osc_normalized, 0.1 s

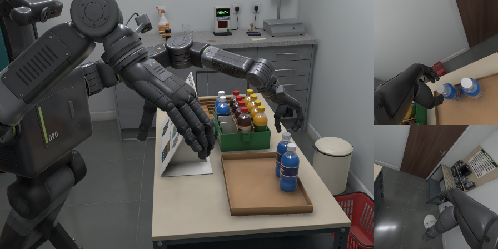R 553 -250 458, 0 0 -100, 100 0 0, 96, tips 15 -12 123, 21 106 124, 4 106 125, -13 107 122, -28 104 102. L 658 398 195, -1 -1 -100, -80 -61 2, 40, tips 15 -19 124, 24 -74 126, 7 -74 126, -10 -40 66, -21 -39 59. Base. Camera 782 -719 731, -36 83 -43, 92 38 -4

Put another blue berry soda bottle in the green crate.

[-0.002, 0.002, 0.001, 0.000, 0.000, 0.000, -1.00, 0.000, 0.000, 0.000, 0.000, 0.000, 0.000, 0.000, 0.000, 0.000, 0.000, 0.000, 0.000, 0.000, 0.000, 0.000, 0.000, 0.000, 0.000, 0.000, 0.000, 0.000, 0.18, 0.000, 0.000, 0.000, 0.000, 0.000, 0.000, 0.000, 0.000, 0.000, 0.000, 0.000, 0.000, 0.000, 0.000, 0.000, 0.000, 0.000, 0.000]
